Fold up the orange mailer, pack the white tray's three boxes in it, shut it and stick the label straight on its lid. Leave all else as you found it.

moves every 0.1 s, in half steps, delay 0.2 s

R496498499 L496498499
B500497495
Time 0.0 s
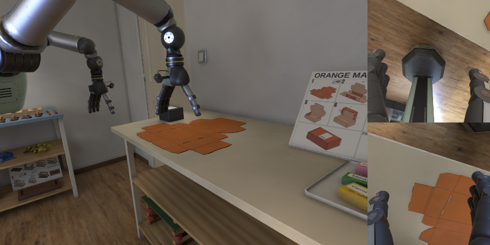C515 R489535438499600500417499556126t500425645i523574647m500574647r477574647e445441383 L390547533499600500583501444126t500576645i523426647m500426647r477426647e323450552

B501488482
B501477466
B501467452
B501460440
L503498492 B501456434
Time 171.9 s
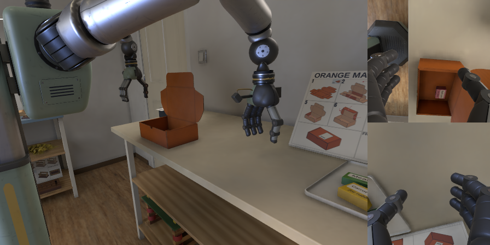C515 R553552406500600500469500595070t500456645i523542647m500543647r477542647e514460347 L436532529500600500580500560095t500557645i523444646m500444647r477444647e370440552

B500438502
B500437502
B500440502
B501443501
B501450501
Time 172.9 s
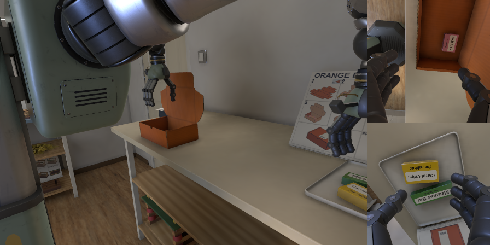C515 R590552360499600500467499595070t500456645i523542647m500543647r477542647e551460302 L472532482499600500579501561095t500557645i523444646m500444647r477444647e404441506

hold
R492516501t500498500i500502500m500502500r500503500 B500500500
R489538494t500494500i500506500m500505500r500506500
R489550490t500491500i500509500m500509500r500509500
R489550492t500489500i500511500m500511500r500511500
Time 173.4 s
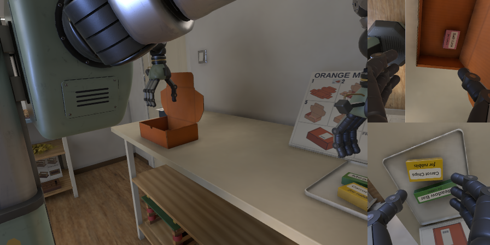C515 R591553359500600500467500594070t500455645i523543647m500543647r477543647e553461300 L472532481500600500579501561095t500557645i523444646m500444647r477444647e406440503

R490542499500500498500t500490500i500510500m500510500r500510500
R494534501
R496532501
R496530499e507522509
R498526500
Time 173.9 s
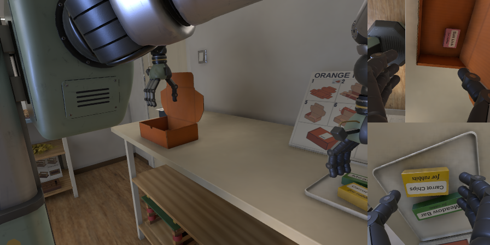C515 R589567358500600500467500595096t500443645i523556647m500556647r477556647e554466300 L473532480499600500579501561095t500557645i523444646m500444647r477444647e406440503

R498522498
R498512498
hold
hold
Rt500504500i500499500r500498500
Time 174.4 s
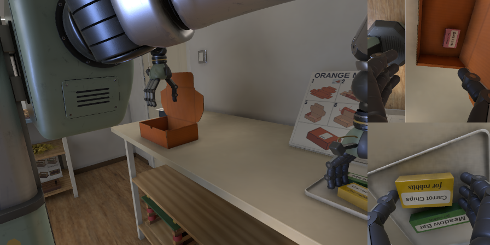C515 R589573358500600500467500595097t500442645i523557647m500557647r477557647e555470300 L473532480499600500579501561095t500557645i523444646m500444647r477444647e406440503

Rt500507500i500496500m500497500r500495500
hold
Rt500503500i500496500m500497500r500495500
Ri500496500m500497500r500495500
Ri500496500m500496500r500495500
Rt500501500i500496500r500495500
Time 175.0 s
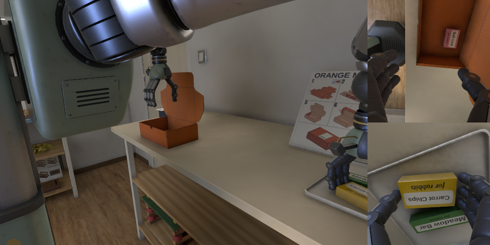C515 R589573358500600500467500594089t500448645i523553647m500554647r477552647e555470300 L473532480499600500579501561095t500557645i523444646m500444647r477444647e406440503

Rt500503500i500496500m500496500r500495500
Rt500501500i500496500m500496500r500499500
Rt500499500i500496500
Ri500501500m500496500r500501500
Rt500499500i500501500m500496500
hold
Rt500505500i500499500m500500499r500498500
Rt500509500i500497500m500499500r500496500
Rt500512500i500495500m500497500r500495500
Rm500495500r500495500
Rt500510500i500494500m500493500r500494500
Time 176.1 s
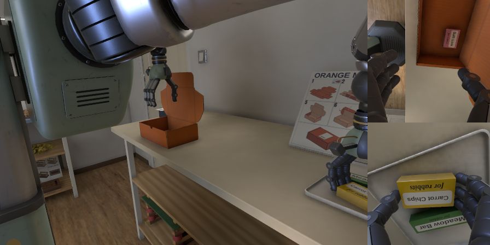C515 R589573358500600500467500594082t500448645i523548647m500548647r477548647e555470300 L473532480499600500579501561095t500557645i523444646m500444647r477444647e406440503

hold
Rr500494500
Rm500494500
R498492502
R496460503
R489426507
R474418515
R456426528
R439450548500496502500
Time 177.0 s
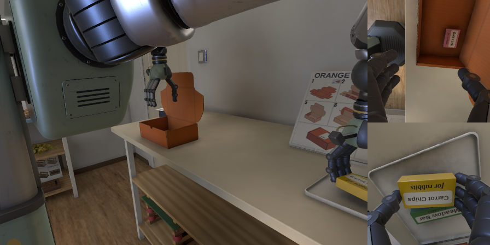C515 R588565359500600500467500594080t500449645i523547647m500547647r477547647e554467299 L473532480499600500579501561095t500557645i523444646m500444647r477444647e406440503

R428472567500492502500e511474542
R423488574500490500500e515478556
R423494574500490500500e516484561
R421496574500490500500e515484567
R421494574502490500500e513484570
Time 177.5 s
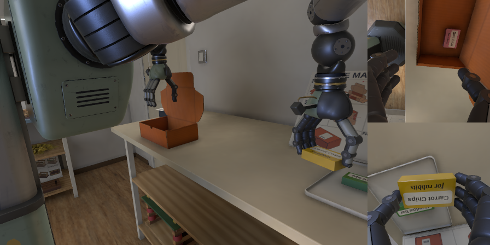C515 R572553373501600500463500593080t500449645i523547647m500547647r477547647e555461305 L473532480499600500579501561095t500557645i523444646m500444647r477444647e406440503

R421494574502490502500e510486576
R423496574502490502500e505478583
R423496574500490500500e498468593
R423494574500490500500e493472594
R421494574502490502500e492486592
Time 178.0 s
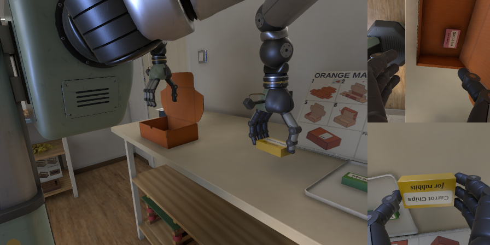C515 R549552395500600500453500588080t500449645i523547647m500547647r477547647e557454330 L473532480499600500579501561095t500557645i523444646m500444647r477444647e406440503

R421494574502490502500e488492591
R424496572502490500500e484496591
R424496572502490500500e475498596
R422494572500490500500e471498593
R426496567500490502500e468500585
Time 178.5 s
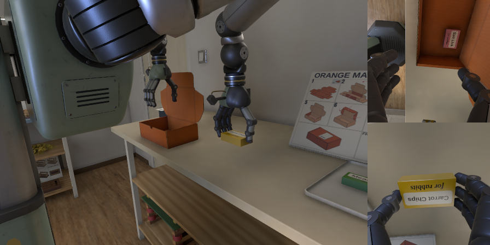C515 R531551413500600500446501584080t500449645i523547647m500547647r477547647e554451350 L473532480499600500579501561095t500557645i523444646m500444647r477444647e406440503

R454496540
R486496512502498500500
hold
hold
hold
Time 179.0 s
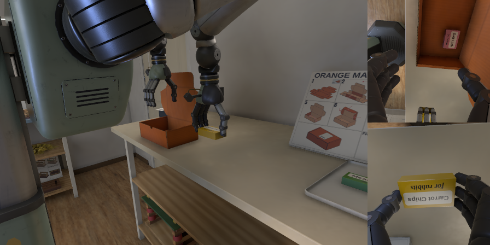C515 R516551427500600499441501580080t500449645i523547647m500547647r477547647e548450368 L473532481500600500579501561095t500557645i523444646m500444647r477444647e406440503

hold
hold
R501500496
hold
hold
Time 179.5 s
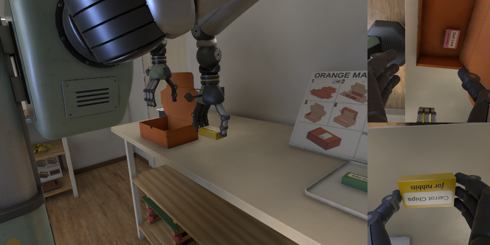C515 R517551427500600500440500580080t500449645i523547647m500547647r477547647e548450367 L473532481500600500579501561095t500557645i523444646m500444647r477444647e406440503

hold
hold
B500502500
B500510500
B500521500
B501532499
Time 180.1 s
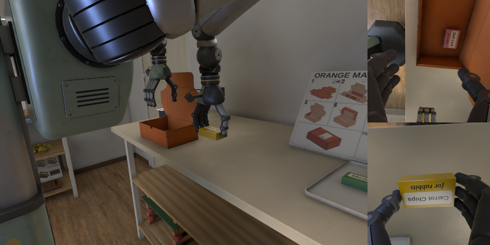C515 R517551427500600500440500580080t500449645i523547647m500547647r477547647e548450367 L473532481499600500579501561095t500557645i523444646m500444647r477444647e406440503

B501541499
B501550499
B501555499
B501560499
B501561499
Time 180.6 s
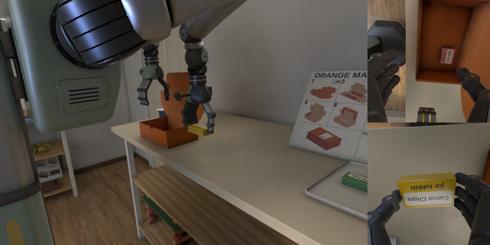C515 R506551442500600500441500580080t500449645i523547647m500547647r477547647e537450382 L462532495499600500579501561095t500557645i523444646m500444647r477444647e395440518

B501561499
B501560499
B501557499
B501551500
B500544500
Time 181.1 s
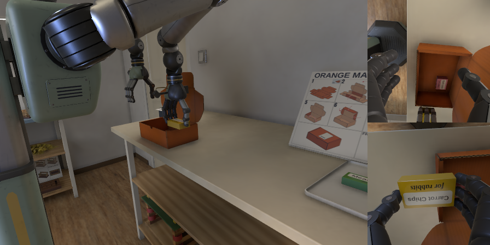C515 R486551468500600500441500581080t500449645i523547647m500547647r477547647e517450408 L442532523500600500580501561095t500557645i523444646m500444647r477444647e375440545

B500535499
B500524499
B500514500
hold
hold
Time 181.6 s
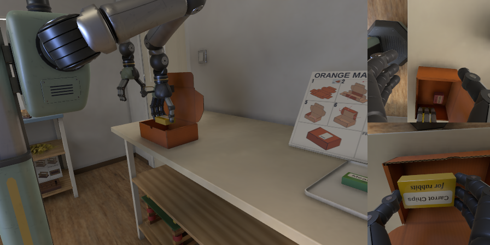C515 R472551487500600500441500581080t500449645i523547647m500547647r477547647e504450426 L429532541500600500580500560095t500557645i523444646m500444647r477444647e362440564

hold
hold
hold
hold
hold
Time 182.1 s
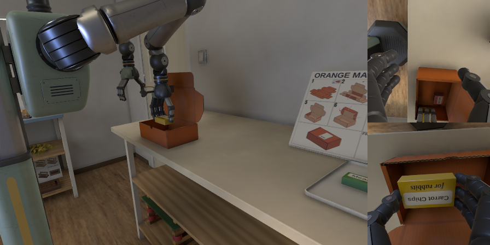C515 R473551486500600500441500581080t500449645i523547647m500547647r477547647e503450427 L429532541499600500580501560095t500557645i523444646m500444647r477444647e362440564

R501498496
hold
hold
R500536498
R503572496500498500500
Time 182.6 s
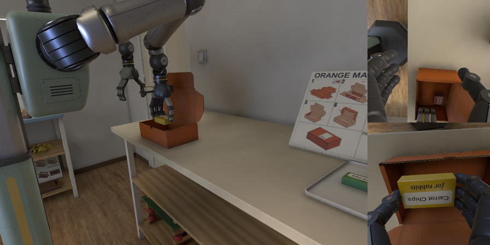C515 R472551487500600500441500581080t500449645i523547647m500547647r477547647e503450427 L429532541499600500580501560095t500557645i523444646m500444647r477444647e362440564

R503580496
R501570496
R499558496e502536514
R499546496e500526512
R498526498
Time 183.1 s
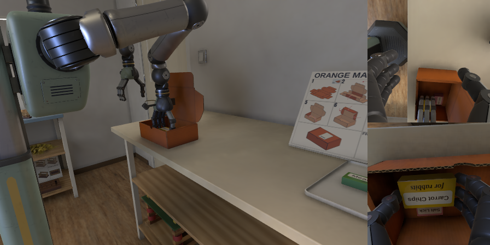C515 R473567487500600499440500580080t500449645i523547647m500547647r477547647e505461430 L429532541499600500580501560095t500557645i523444646m500444647r477444647e362440564

hold
hold
hold
Rt500507500i500496500m500496500r500496500
Rt500502500i500499500m500499500r500499500
Rt500499500i500501500m500501500r500501500
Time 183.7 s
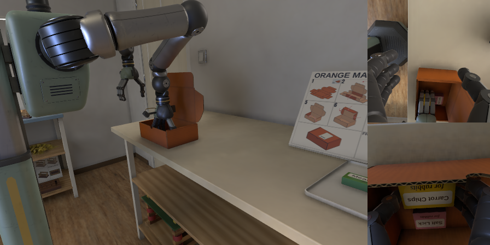C515 R473573487500600499440501580080t500449645i523547647m500547647r477547646e505464432 L429532541500600500580500560095t500557645i523444646m500444647r477444647e362440564

hold
Ri500501500m500501500r500501500
Rt500499500i500501500m500501500r500501500
Rt500497500i500503500m500503500r500503500
Rt500494500i500506500m500506500r500507500
Rt500495500r500506500
Rt500498500m500504500
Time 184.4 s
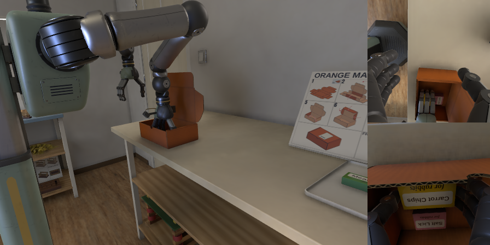C515 R473573487500600500440500580088t500445645i523551647m500550647r477550647e505464432 L429532541499600500580501560095t500557645i523444646m500444647r477444647e362440564

hold
Rt500501500
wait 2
R500490498
R501452496
R501412494
R502396486
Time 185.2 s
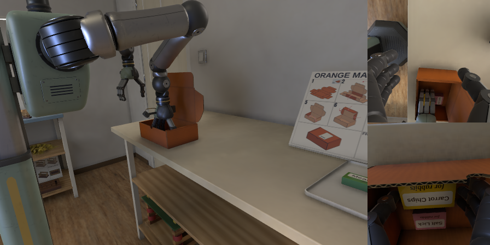C515 R473573487500600500440500580093t500444645i523554647m500554647r477554646e505464432 L429532541500600500580501560095t500557645i523444646m500444647r477444647e362440564

R505404475500498500500e498438457
R532440454500486500500
R559476435500472500500
R573492425500466500500
R575494423498466500500e516494411
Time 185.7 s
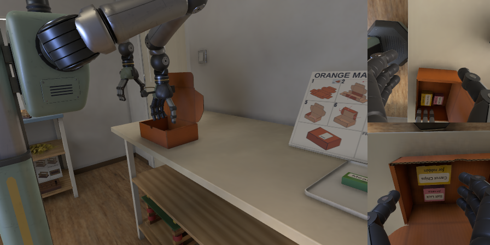C515 R476551481500600500437500578093t500444645i523554647m500554647r477554646e506450420 L428532541500600500580500560095t500557645i523444646m500444647r477444647e362440564

R573492423498466498500e510492413
R571492425500466498500e506498412
R570492427498466498500e503502416
R572494429498466500500e498504423
R578496434498466500500
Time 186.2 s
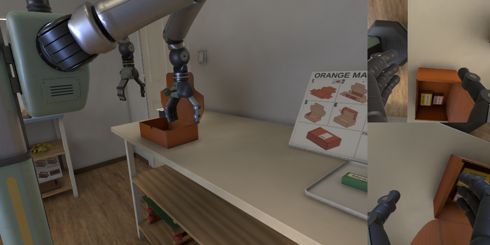C515 R496549461500600501415500553093t500444645i523554647m500554647r477554646e510448394 L429532541500600500580500560095t500557645i523444646m500444647r477444647e362440564

R581500436498466498500
R583502441498468498500
R583502441498466498500
R584504443498466498500e494506467
R584504443500466498500e495506475
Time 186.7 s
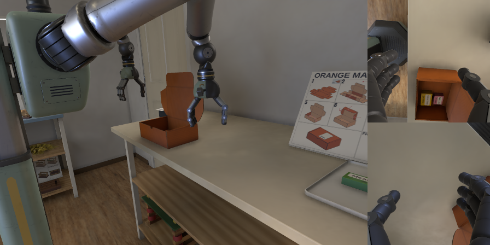C515 R520549442500600500402500521093t500444645i523554647m500554647r477554646e509452372 L429532541499600500580501560095t500557645i523444646m500444647r477444647e362441564

R584504443500466500500e496506481
R582504443498466500500e499508490
R582502445498466498500e503518492
R582504443498466498500e506520497
R582504445498466498500
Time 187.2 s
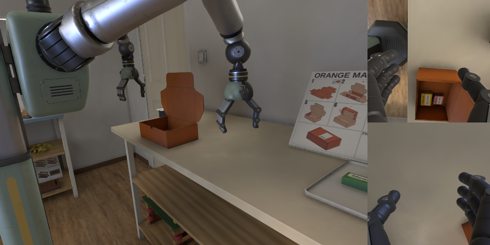C515 R543550426499600500401499489093t500444645i523554647m500554647r477554646e508455366 L429532541499600500580500560095t500557645i523444646m500444647r477444647e362441564

R584504443498466498500e510516515
R582504445500466498500e513518524
R582502445500464500500e514518532
R582502446498464498500e518522545
R575504450498468498500
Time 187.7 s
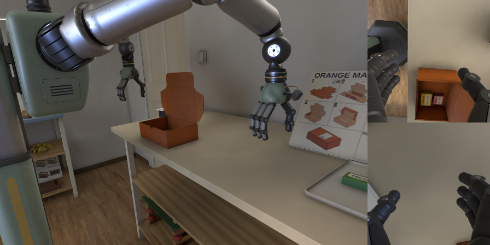C515 R564552413499600500408500461093t500444645i523554647m500554647r477554646e509458368 L429532541499600500580500560095t500557645i523444646m500444647r477444647e362440564

R544500470500480498500
R513496490
hold
hold
hold
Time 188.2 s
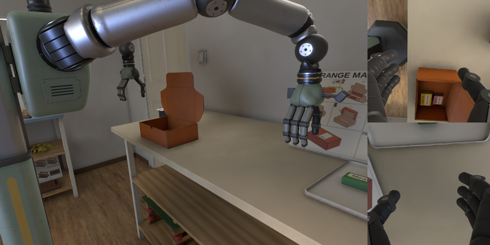C515 R580553403500600501419500442093t500444645i523554647m500554647r477554646e512462376 L429532541499600500580501560095t500557645i523444646m500444647r477444647e362440564

hold
hold
R496498503
hold
hold
